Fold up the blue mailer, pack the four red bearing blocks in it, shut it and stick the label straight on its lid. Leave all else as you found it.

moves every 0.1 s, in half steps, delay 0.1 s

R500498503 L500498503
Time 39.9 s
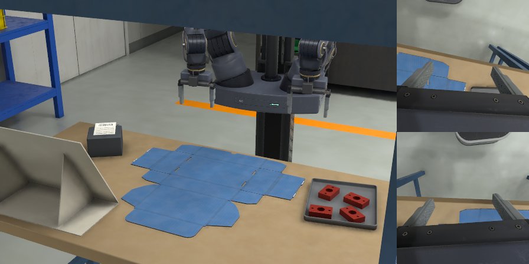C523 R495681747500600500594500467110e488568803 L589671693500600500594500467110e624571750

R500480503
R502452501
R502434501
R502428501
R500448503
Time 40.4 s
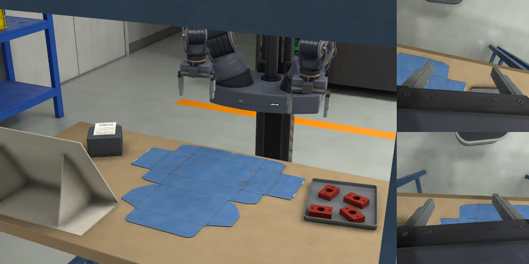C523 R495669747500600500594500467110e489565811 L589671693500600500594500467110e624571750

hold
R499496502
hold
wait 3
R502498504
hold
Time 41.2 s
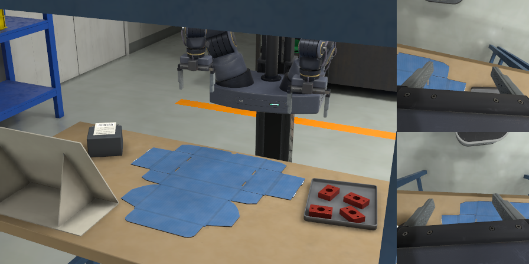C523 R495666747500600500594500467110e489565813 L589671693500600500594500467110e624571750

hold
hold
B501500500
B509502501
B522505503
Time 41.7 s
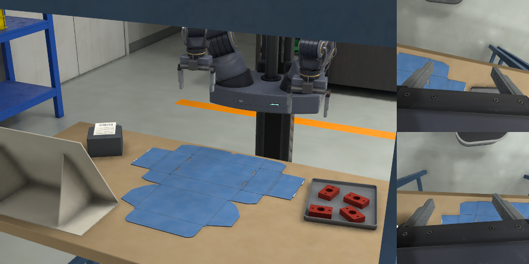C523 R495666747500600500594500467110e489565812 L589670692500600500594500467110e624571748

L501502496 B537508504
B549510506
B556511507
B558511507
B556511506
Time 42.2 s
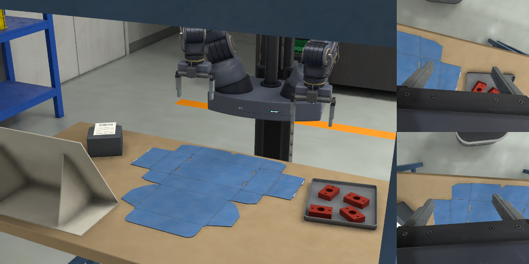C523 R493666719500600500595500469110e486565784 L588671666500600500595500469110e622572724

B548510505
B538508505
B524505503
hold
hold
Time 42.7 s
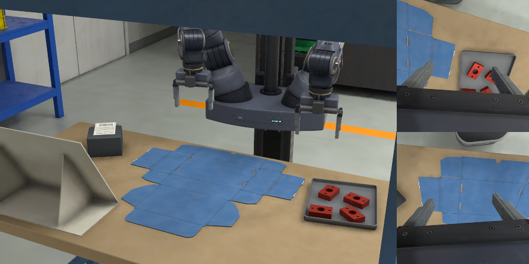C523 R492666700500600500595500470110e485565766 L588671648500600500596500471110e622571708

hold
hold
hold
hold
L500498503
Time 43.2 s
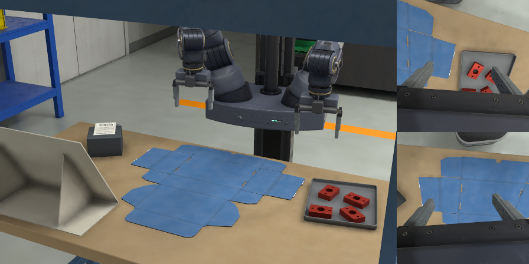C523 R492666701500600500595500470110e485565766 L588671649500600500596500470110e622572707

hold
hold
hold
R500504503 L502504501
R500514503e500516497 L500514503e498516499
R502528501e500532500 L500528503e500532500
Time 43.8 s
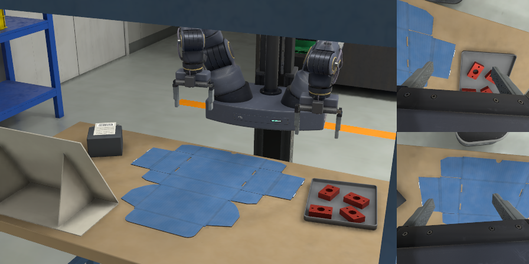C523 R492667701500600500595500470110e485566766 L588672649500600500596500470110e621573707

R500542500e500544497 L499540502e498544499
R500550500e499546494 L500550500e499548494
R500550503e499544494 L502550501e499546494
R500544503e500544497 L502546501e500544497
R500540503e498542499 L500540503e498542499
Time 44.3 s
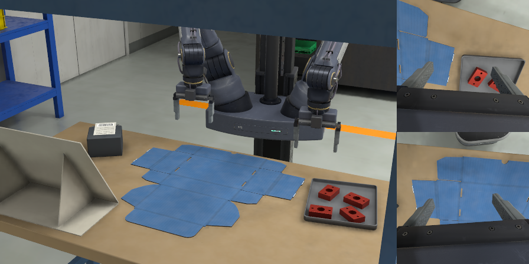C523 R492680701500600500595500470110e485577765 L588685649500600500596500471110e621584707

R500540503e498542499 L500540503e498542499
R500542503e500542497 L500540503e498542499
R502538501e501540498 L502538501e498542499
R502538501e501542498 L500538503e498542499
R500536500e500542500 L500536503e500542500
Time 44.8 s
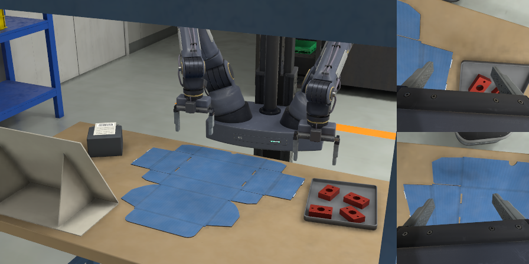C523 R492691701500600500595500470110e485588765 L588696649500600500596500471110e621595707

R499530502e499542504 L499530502e500540503
R500518503e501530506 L500518500e502530504
hold
hold
hold
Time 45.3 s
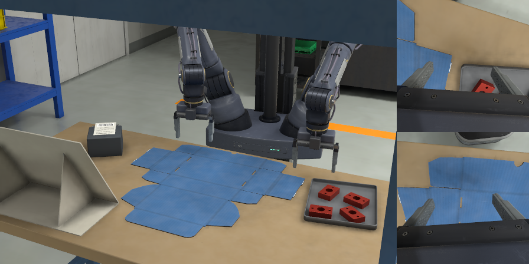C523 R492695701500600500595500470110e485594766 L588700649500600500596500470110e622601708

hold
hold
R519500461496494486460 L477498543500496500460
R536500418490488474460 L451498584501492498460
R540502401490484468460 L436496600501492498460
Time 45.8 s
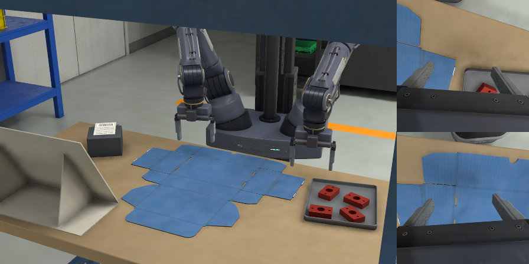C523 R496696692509600498596490474103e483596761 L583700658500600500596500473109e621599711

R539508400490484468460 L436496600501490498500
R537516401487484469460 L435496597503488500460
R536524400488484467460 L431496596503488500460
R536534406488486467460 L428498594503488500500
R535540420489488470460 L426502590503488500500
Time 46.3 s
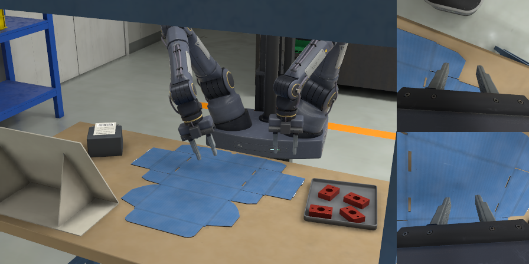C523 R505701666538592492592461490031e476610740 L565700683502600502599499483040e616594719

R522528451492492481469 L422510586504486498500
R508510484495496493500 L420518582504486498500
L417526579503486500500
L426530568503488500500
L452522543503492500500
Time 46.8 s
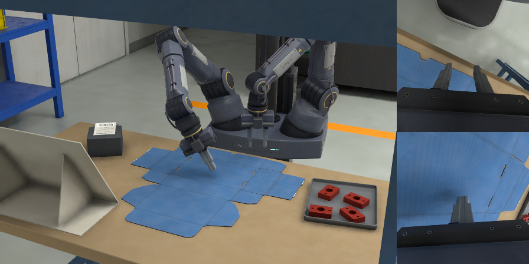C523 R508705660546588490588453496000e473616734 L544705704503600504600497495040e599595719

hold
hold
hold
L502500501
L502500501
R500510500 L501508498
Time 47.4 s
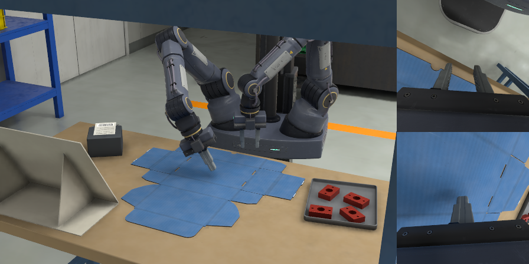C523 R508705660546588490588453496000e474616734 L542706706503600505600498497040e597596719

R500530500 L501524496
R500542500 L500532497
R502538501 L498524499499500502500
R502528501 L498512496
L494506485
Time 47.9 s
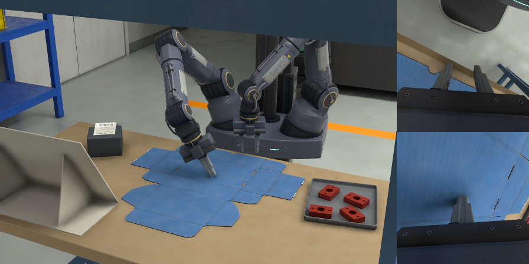C523 R508710659547588490588453496000e472619732 L541711705502600505600498496040e593597716

L492506481
L494506482
L499494489
L497476487
L496456486
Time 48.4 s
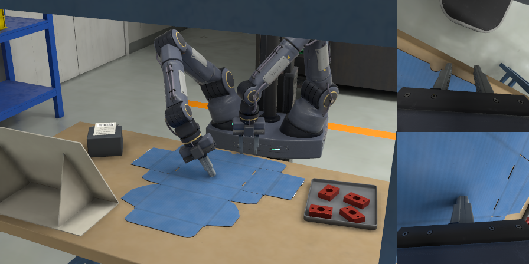C523 R508710659547588490588453496000e472619732 L540711703502600506600498496040e594598716

L492446478
L498476490
L510528519
L512552526
L500534500
